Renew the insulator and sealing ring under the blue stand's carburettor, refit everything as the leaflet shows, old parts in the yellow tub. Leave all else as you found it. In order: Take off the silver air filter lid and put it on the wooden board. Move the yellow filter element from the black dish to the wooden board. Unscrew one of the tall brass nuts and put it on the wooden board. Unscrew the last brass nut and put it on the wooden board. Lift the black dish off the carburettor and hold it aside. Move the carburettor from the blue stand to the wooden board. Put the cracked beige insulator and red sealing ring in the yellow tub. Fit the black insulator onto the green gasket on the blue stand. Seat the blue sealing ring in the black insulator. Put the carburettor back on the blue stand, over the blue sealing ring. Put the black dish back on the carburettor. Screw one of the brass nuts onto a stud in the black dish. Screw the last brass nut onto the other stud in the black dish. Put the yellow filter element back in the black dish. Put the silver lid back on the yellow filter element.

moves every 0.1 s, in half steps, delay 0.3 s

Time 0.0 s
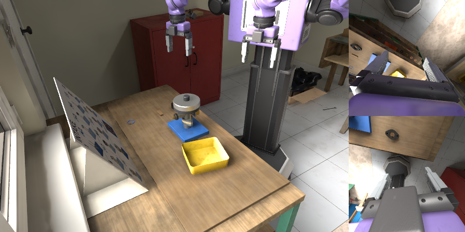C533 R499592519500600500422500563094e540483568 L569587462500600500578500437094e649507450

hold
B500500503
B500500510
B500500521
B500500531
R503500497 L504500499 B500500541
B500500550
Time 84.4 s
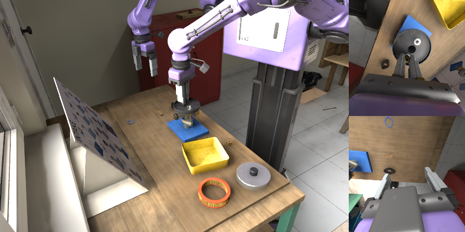C533 R462604500500600500431500572094e511488530 L500615453500600500436500423014e569519427

L501500499500500500509
hold
hold
L499500501500508500500
L499500501500548500500
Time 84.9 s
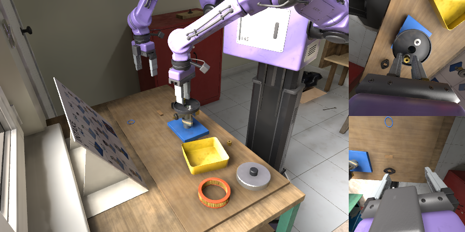C533 R462604499500600500431500572094e511488530 L500615453500600500437500423023e569519427

L500500500500596500500
L500500500500630500500
L501500499500644500500e501512484
L500500500500646500500
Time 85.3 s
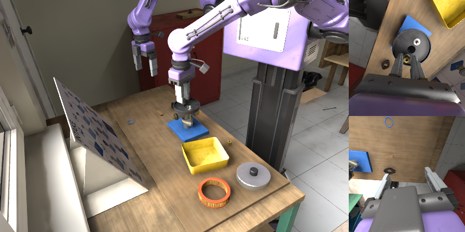C533 R462604500500600500431500572094e511488530 L500615453500600500431500427023e569520427

L500498500499646501500
L500500500500646500500
L500500500500646500500
L500500500500648500500
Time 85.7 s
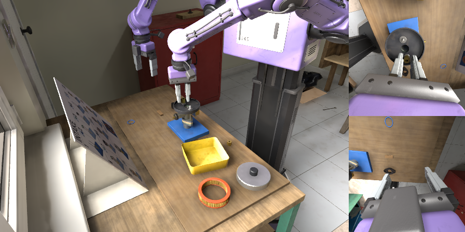C533 R462604499500600500431500572094e511488530 L500615453500600500400500499023e569522424

L500500500500648500500e501508490
L501500501500648500500
L500500500500646500500
L500500500500646500500
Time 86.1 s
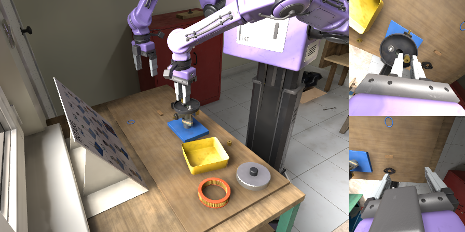C533 R462604499500600500431500572094e511488530 L500615453500600500435500576023e569525421

L500500500500646500500
L501500499500646500500
L501500501500648500500e501504496
L500500500500648500500
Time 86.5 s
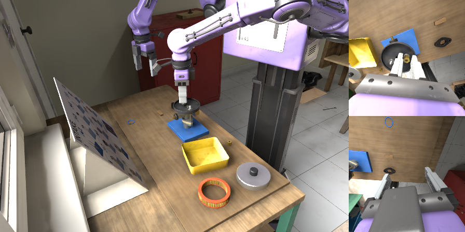C533 R462604500500600500431500572094e511488530 L500615453500600500516500599023e569527419

L500500500500648500500
L500500500500646500500
L500500500500646500500
L500498500500646500500
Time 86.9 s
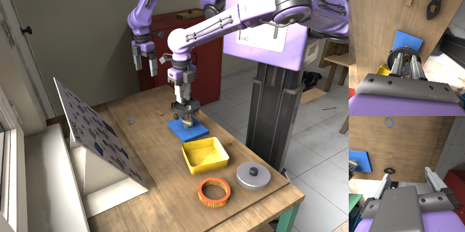C533 R462604499500600500431500572094e511488530 L500615453500600500586500551023e569528418

L500500500500648500500e499504499
L500500500499648499500
L500500500499640499500
L500500500500598500500
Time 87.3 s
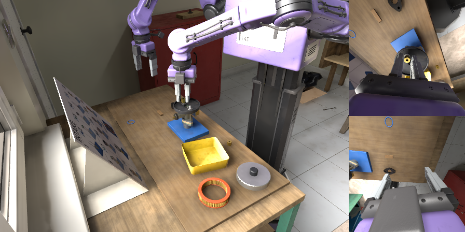C533 R462604499500600500431500572094e511488530 L500615453500600500595500467023e569530416

L501500499500552500477
hold
hold
hold
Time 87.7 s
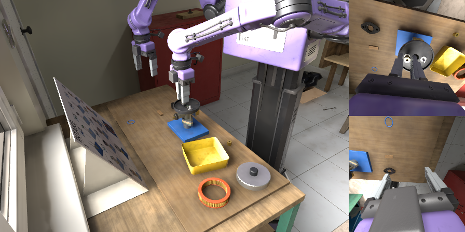C533 R462604500500600500431500572094e511488530 L500615453500600500542500409023e569530416

L500498500500492500500
L500498500500452500500
L500498500500406500500
L500498500500370500500e500492506
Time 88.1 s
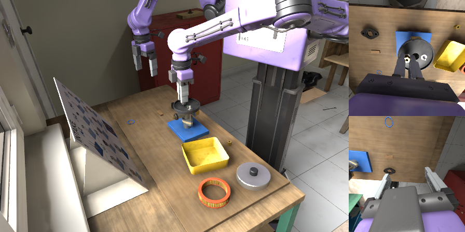C533 R462604500500600500431500572094e511488530 L500615453500600500535500406014e569530416

L500498500500358500500
L500498500500354500500
L500498500500354500500
L500498500500354500500e500492506
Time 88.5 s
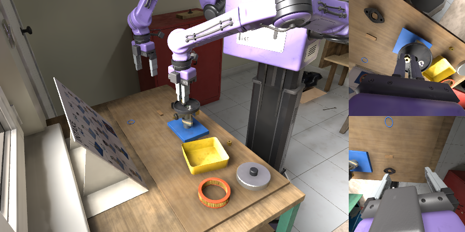C533 R462604499500600500431500572094e511488530 L500615453500600500579500438014e569530416

L500498500500354500500
L500496500500354500500
L499496501500354500500e501488507
L499496501500354500500
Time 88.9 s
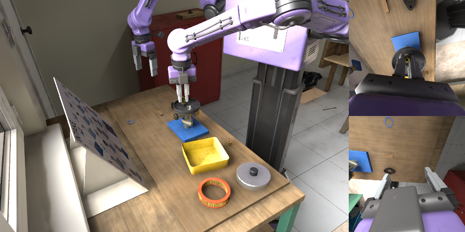C533 R462604499500600500431500572094e511488530 L500615453500600500598500520014e569529417

L499496501499354501500
L499496501499354501500
L499496501499354501500e501486510
L497496500499354501500
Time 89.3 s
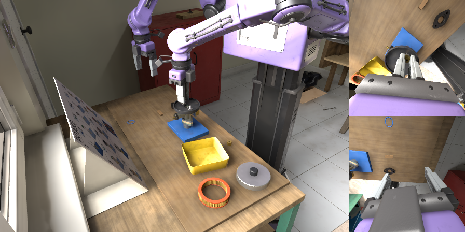C533 R462604499500600500431500572094e511488530 L500615453501600500549500587014e569528418

L499496499499354501500e500484514
L499496499499354501500
L499496499500354500500
L499494499500354500500e500482517
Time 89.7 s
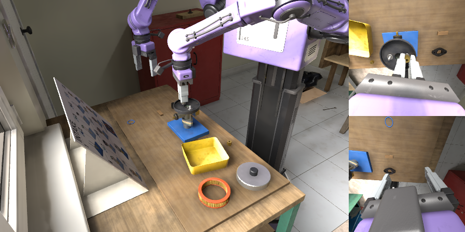C533 R462604499500600500431500572094e511488530 L500615453500600500465500594014e569526420

L499494499499354501500
L499494499499354501500
L499494499500354500500
L499494499500354500500e500480523
